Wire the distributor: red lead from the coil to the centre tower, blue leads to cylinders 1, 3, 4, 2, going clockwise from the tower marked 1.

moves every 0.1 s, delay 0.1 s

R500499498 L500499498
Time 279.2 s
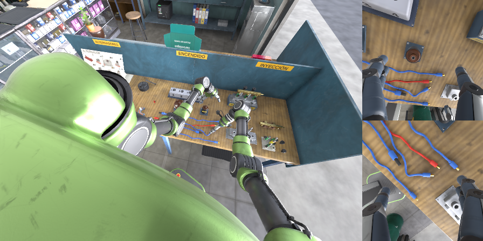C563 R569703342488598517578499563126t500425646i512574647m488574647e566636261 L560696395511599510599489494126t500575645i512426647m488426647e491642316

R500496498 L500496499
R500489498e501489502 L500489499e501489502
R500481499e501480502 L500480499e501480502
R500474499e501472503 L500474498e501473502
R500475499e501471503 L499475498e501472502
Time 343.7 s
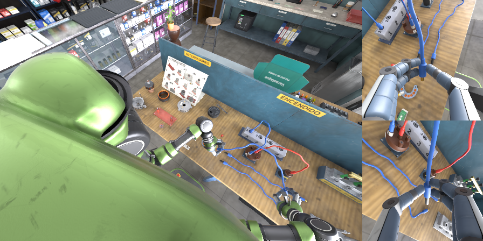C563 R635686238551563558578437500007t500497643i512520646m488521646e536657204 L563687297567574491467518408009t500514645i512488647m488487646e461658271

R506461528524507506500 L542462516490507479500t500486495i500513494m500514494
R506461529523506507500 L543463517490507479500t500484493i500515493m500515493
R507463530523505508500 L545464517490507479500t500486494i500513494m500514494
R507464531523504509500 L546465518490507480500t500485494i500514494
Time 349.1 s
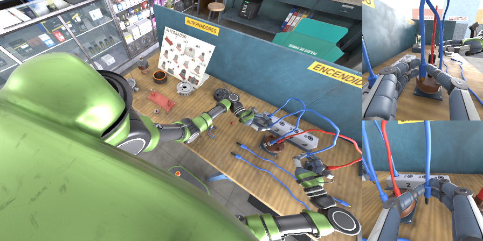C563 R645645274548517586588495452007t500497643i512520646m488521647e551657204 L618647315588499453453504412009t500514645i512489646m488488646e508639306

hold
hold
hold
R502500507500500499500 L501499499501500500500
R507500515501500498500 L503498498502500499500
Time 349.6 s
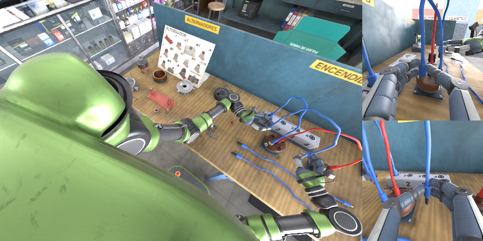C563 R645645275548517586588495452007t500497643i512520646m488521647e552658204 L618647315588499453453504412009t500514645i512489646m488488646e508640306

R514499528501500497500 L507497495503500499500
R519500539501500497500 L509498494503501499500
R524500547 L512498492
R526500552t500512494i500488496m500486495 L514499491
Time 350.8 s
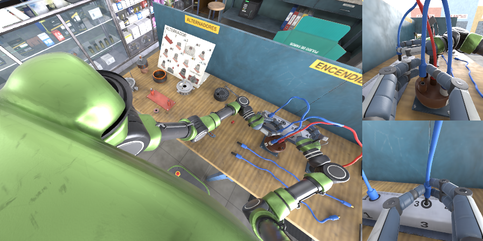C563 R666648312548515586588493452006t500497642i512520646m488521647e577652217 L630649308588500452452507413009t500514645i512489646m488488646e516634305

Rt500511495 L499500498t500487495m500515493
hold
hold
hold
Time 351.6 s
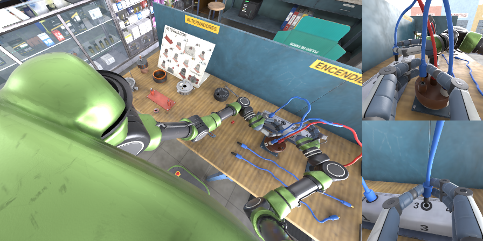C563 R666648313548515586587493452010t500495644i512521647m488523648e578652218 L631650308588501452452507413009t500515645i512489646m488488646e517633306

L498506500
L498506500
L499507500
L499506500
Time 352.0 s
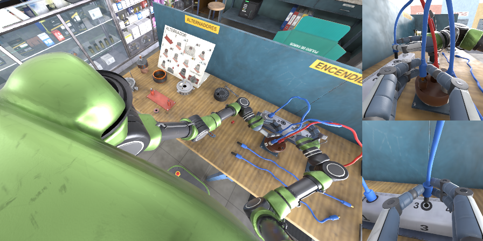C563 R666648313548515586587493452011t500495644i512522647m488524648e578652218 L631652308588502452452507413009t500515645i512489646m488488646e517633306

L499507499
L498508500
L498508500t500484494
L498509500t500482492i500514494m500516492
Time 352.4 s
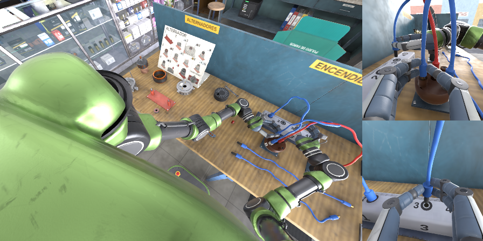C563 R667648313548515586587493452011t500495644i512522647m488524648e578652218 L631654308588502452452508413009t500515645i512489646m488489646e518632306

L499509500t500480491i500516493m500518492
L499510500t500479490m500518491
L498512500
L498513500
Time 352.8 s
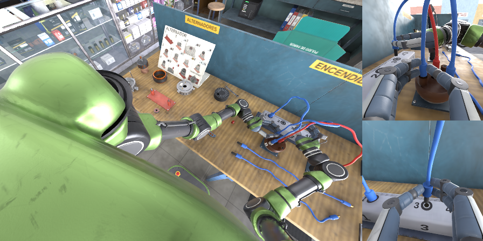C563 R667648313548515586587493452011t500495644i512522647m488524648e579652218 L632655308588501452452508413008t500515645i512489646m488489646e520631307

L498515500
L498515500t500477488m500516493
L498517500
L499500500500500501500
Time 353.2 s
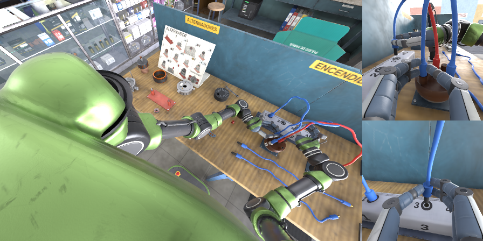C563 R667648313548514586587492452011t500495644i512522647m488524648e579652219 L632656308588500452452509413008t500514645i512489646m488489646e521630308

L499499500500500502500
hold
hold
hold
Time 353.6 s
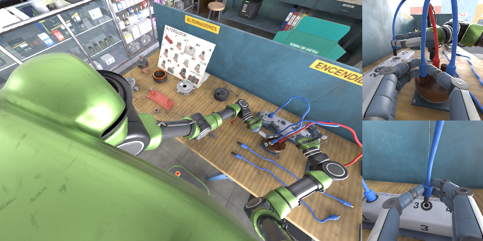C563 R667648313548515586588493452011t500495644i512522647m488524648e579652218 L631656308587501451451508413008t500514645i512489646m488489646e520631307

hold
L498501501500499501500
R499501500498500500500
R498502500496500499500 L497501501
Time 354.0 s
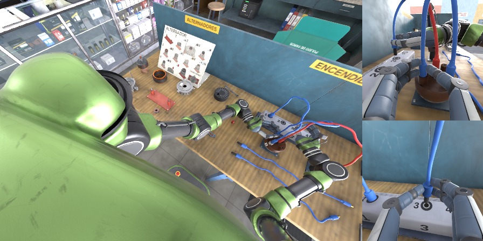C563 R667648313548515586587493452011t500495644i512522647m488524648e578652218 L631656308588501452452508413008t500514645i512489646m488489646e519631307

R498503501494500499500
R498503501493500499500
R498503501 L498501500500500501500
R498504500
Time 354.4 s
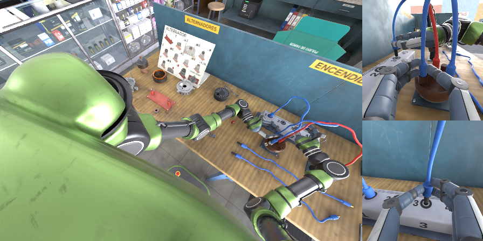C563 R666650313548519585587489453011t500495644i512522647m488524648e578652219 L631656308588502452452508413008t500514645i512489646m488489646e519632307

R498505500
R498507500499500500500
R499507500
R499507500
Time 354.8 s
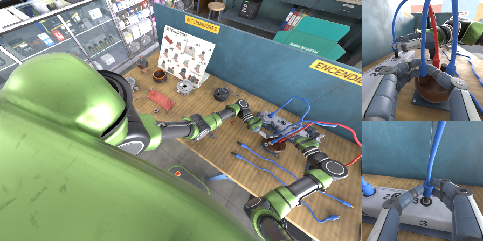C563 R666651313548521585587488453011t500495644i512522647m488524648e578652219 L631656308588502452452507413008t500514645i512489646m488489646e519632307

R499507500
R499507500
R498507500
R498507500
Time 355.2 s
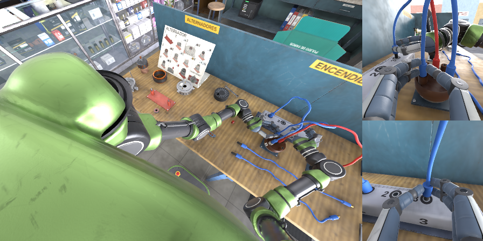C563 R666654313548521585587488453011t500495644i512522647m488524648e578652219 L631656308588502452452507413008t500514645i512489646m488489646e519632307

R498508500t500515492i500486495m500483494
R499509500t500517491i500484495m500481493 L498501501
R499511500t500519489i500482494m500479492
R499511499m500478492
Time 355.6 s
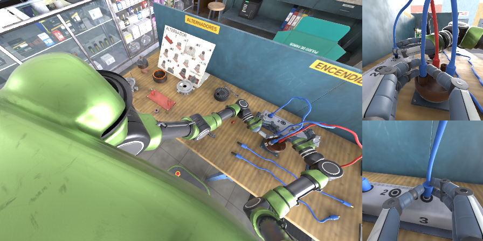C563 R666656313549520585587488453011t500495644i512522647m488524648e578652219 L631656308588502452452507413008t500514645i512489646m488489646e519632307

R498511499
R498512499t500519489
R498514500
R498516499
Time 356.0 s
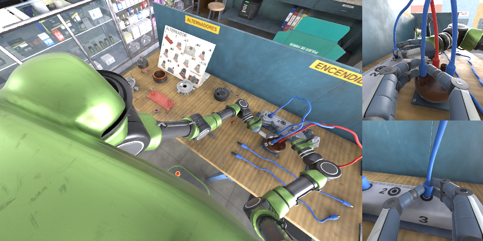C563 R667657313549519585587487453011t500496644i512522647m488524648e579652219 L632656308588502452452507413008t500514645i512489646m488489646e520631307

R498516499
R498514499
R498515499
R498517499
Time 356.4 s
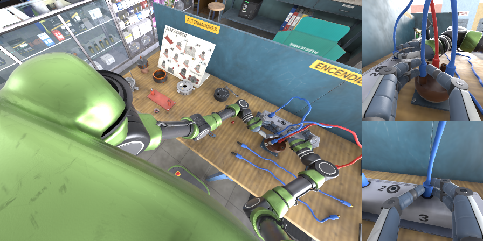C563 R667659314549519585587487453011t500496644i512522647m488524648e579652219 L632656308588502452452507413008t500514645i512489646m488489646e520631307

R498519499
R500500500499500501500 L500500500
R499500499
R499500499499500502500
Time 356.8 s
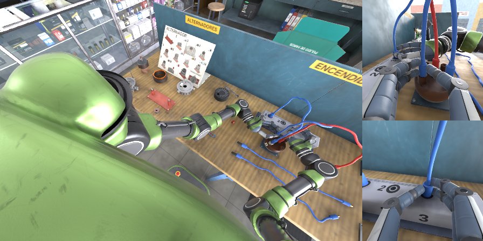C563 R667659314549519585587486453011t500496644i512522647m488524648e579652219 L632656308588502452452507413008t500514645i512489646m488488646e520631307

hold
L499500500
hold
R498501499499500501500i500482493m500479492 Lt500483493i500512495m500513494
Rt500508495i500488496m500485495 Lt500494498i500504499m500505499
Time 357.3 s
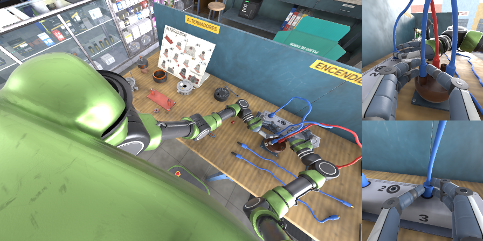C563 R667658313549519585587487453011t500496644i512522647m488524648e578652218 L631656308588502452452507413008t500514645i512489646m488489646e519632307

R498500499t500487501i500500499m500498498 L499499500t500501500i500499500m500499500
R498499499t500474502i500509500m500508499 Lt500502500i500498500m500498500
R497499498500500501500t500474502i500511500m500509499 L498498500t500503500i500497500m500496500
R495497493t500479501i500512500m500510499 L493495503500499500500t500503500i500496500m500495500
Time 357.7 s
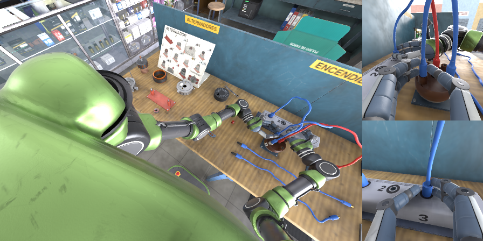C563 R666658313548520585587487453029t500481645i512525646m488527647e578652218 L631656308588502452452507413012t500517645i512488646m488487646e519632306

R493495486t500490500i500507500m500505500 L486492506500498501500t500504500i500493500m500494500
R489492476t500496500i500502500m500501500 L474486511500496502500
R485490467i500499500 L463482513500493504500
R481489458500500500500 L452481513499489506500
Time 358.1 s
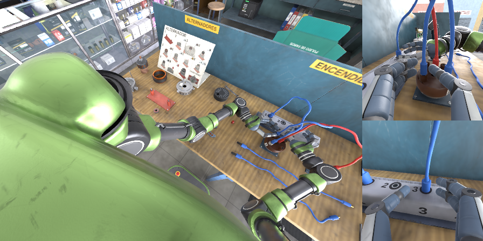C563 R664657308549521585587488453050t500466645i512534646m488533647e575653216 L627653310589504454454506411022t500521645i512481646m488481646e514635305

R478489451 L443482512499486509500
R474490446 L435487509498483511500
R471490444 L429491506498480512500
R466490446499500501500 L425495503498479512500
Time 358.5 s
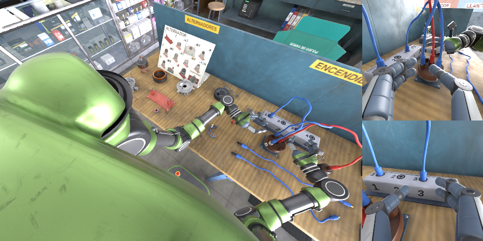C563 R657654293549521585587488453050t500466646i512533646m488532647e567656210 L609649315594514469468502405023t500521645i512480646m488481646e497648298

R462490451498500502500 L424497503498478512500
R457492459496499505500 L426499506498478513500
R454494468493499507500 L429500512498478513500
R451496476490499511500 L435501523498478514500
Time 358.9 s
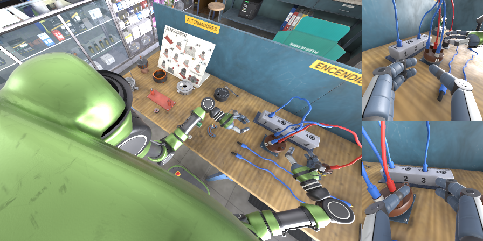C563 R645651278548525584588490453050t500466646i512533647m488532647e554657205 L586649318596527492492497400024t500521645i512480646m488481646e476656284

R449497482487500513500 L441501534498478514500
R448498485485501515500 L447502545499478514500
R449499486483502515500 L452502553499478514500
R455499486485503514500 L455502558499479514500
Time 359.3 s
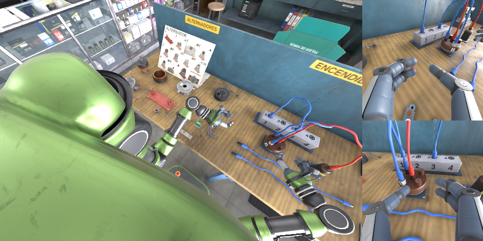C563 R629651272543543580589496454050t500466646i512533647m488532647e543657203 L568650330590542514517496402024t500521645i512480646m488481646e466658276

R463499487487503512500 L458501559499479513500
R476499491 L463501553499481512500
R487499495 L470501544499484510500
L480500529
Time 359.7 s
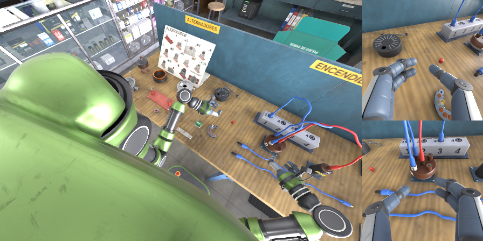C563 R618651269539558572587501451050t500466646i512533647m488532647e537657201 L555651348578554532538499408024t500521645i512480646m488481646e467657278

hold
L496500505500498501500
R500499499500500500500
hold
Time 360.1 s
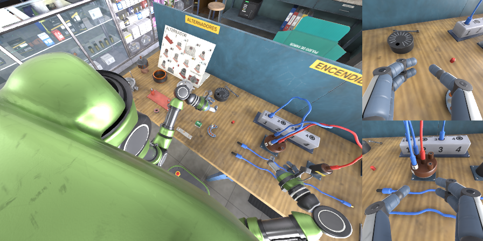C563 R617651268539558571587501452050t500466646i512533647m488532647e536656200 L551651354574557536544500410024t500521645i512480646m488481646e468657281

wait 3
L500499498
hold
hold
R499500499
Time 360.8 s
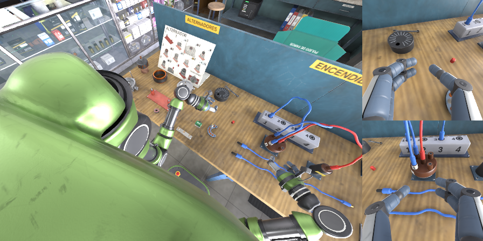C563 R618651268539558571587501451050t500466646i512533647m488532647e536656201 L551651354573557537545500410024t500521645i512480646m488481646e468657280

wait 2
R499498499 L500498499
R499494499e501494500 L500494499e500494500
R499487499e501488500 L500487499e500488500
R500480499e501480500 L499480499e500480500
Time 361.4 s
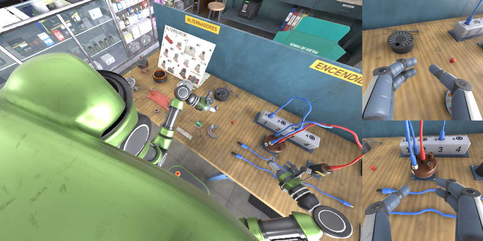C563 R617651268539558571587501451050t500466646i512533647m488532647e536656201 L551651354573557537545500410024t500521645i512480646m488481646e468657280

R500473499e502476500 L499473499e501475501
R500467499e504473501 L499467499e501473503
R499467500e503473501 L499467500e501472503
R499469500e502473500 L499469500e501472502
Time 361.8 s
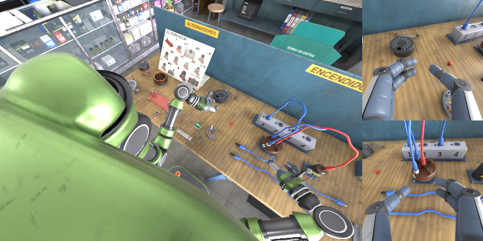C563 R618650268539558571587501452050t500466646i512533647m488532647e537657201 L551650354573557537545500410024t500521645i512480646m488481646e468657281

R499472500e501473500 L499471499e500472501
R499472499e501473500 L499471499e500472500
R499473499e500472500 L500472499e500472500
R499472499e500472500 L500472499e500472500
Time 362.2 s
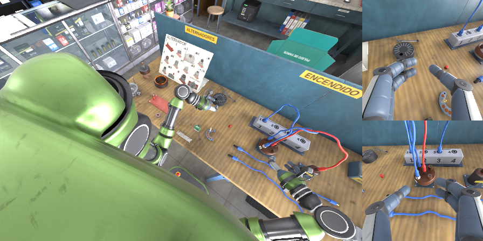C563 R617650268539558571587501452050t500466646i512533647m488532647e537657201 L551649354573557537545500410024t500521645i512480646m488481646e468657281

R500472499e501472500 L500472499e500472500
R500471499e501472500 L499471499e500472500
R500471499e501472500 L499472499e500472500
R499472499e500472500 L499472499e500472500
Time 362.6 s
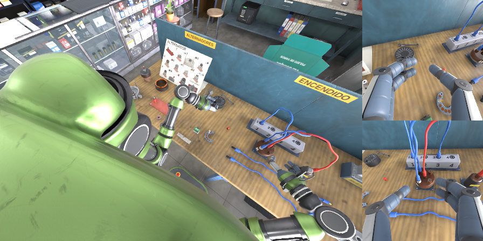C563 R617649268539558571587501452050t500466646i512533647m488532647e537657201 L551649354573557537545500410024t500521645i512480646m488481646e468657281

R499473499e500472500 L499473499e500472500
R499472499e500472500 L499472499e500472500
R499472499e500472500 L499472499e500472500
R499472499e501472500 L499472499e500472500
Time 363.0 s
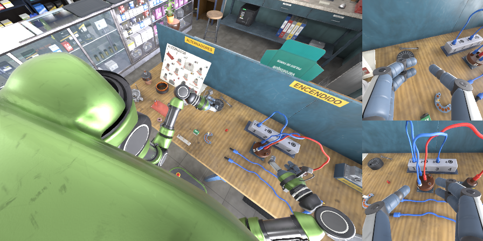C563 R617650268539558571587501452050t500466646i512533647m488532647e537657201 L551649354573557537545500410024t500521645i512480646m488481646e468657281

R499475499e499472500 L500475499e500472499
R499480499e497473499 L500480499e499473498
R500487499e498480499 L500487499e499481498
L499493499
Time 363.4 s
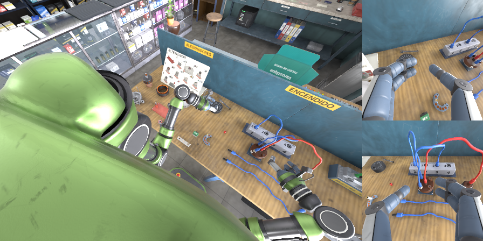C563 R617650268539558571587501452050t500466646i512533647m488532647e537657201 L551650354573557537545500410024t500521645i512480646m488481646e468657281

hold
hold
R500499499t500501500m500499500 L500499499t500501500i500498500m500498500
R505502497498500496500t500503500i500498500m500498500 L502502494501501502500t500510500i500490500m500490500
R512506494496500491500t500507498i500495499m500495499 L504506488502503504500t500512500i500488500m500487500
